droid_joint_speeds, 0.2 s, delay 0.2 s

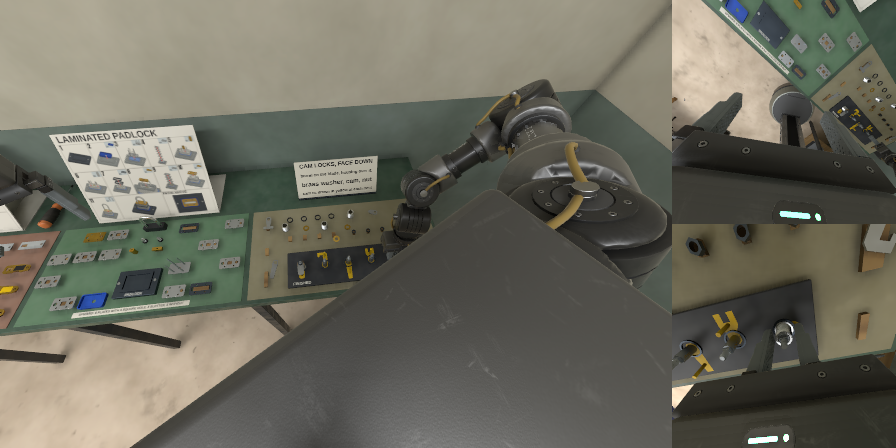R joints 65 64 -121 122 -45 -35 -14, 268 -389 31, 0 0 -100, -49 -87 0, 29. L joints 124 25 -121 96 -72 29 158, 549 228 406, 0 0 -100, 0 -100 0, 110. Torso joints 916. Head -36 58. Camera 106 -41 745, 43 -31 -85, -58 -81 0

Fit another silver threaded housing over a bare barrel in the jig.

[0.32, 0.09, 0.08, 0.27, -0.44, 0.13, 0.32, 0.71, 0.00, 0.00, 0.00, -0.01, 0.00, 0.00, -0.01, 0.00, 0.000, 0.00, 0.00]
